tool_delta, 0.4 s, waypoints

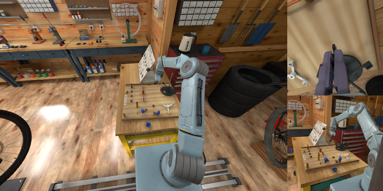R 108 563 697, -20 98 3, 8 -1 100, 4. Base. Camera 709, 0 74 67, 100 0 0

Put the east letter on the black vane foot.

R460532493488499559496 B500500500
